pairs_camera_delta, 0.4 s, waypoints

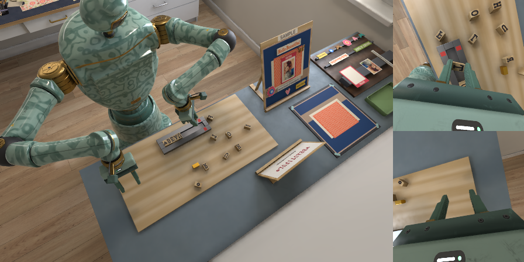R -242 196 771, 20 76 62, -87 43 -25, 50. L -6 -47 937, 35 45 83, -2 88 -47, 29. Base. Camera 913, 3 -47 -88

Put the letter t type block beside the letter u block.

R: position x=+0 y=+0 z=+0 rotation rx=+0.0 ry=+0.0 rz=+0.0 | L: position x=-37 y=+24 z=-4 rotation rx=+0.3 ry=-8.4 rz=-15.5 grip=-27 | base forward=+0 left=+0 turn_left=+0.0
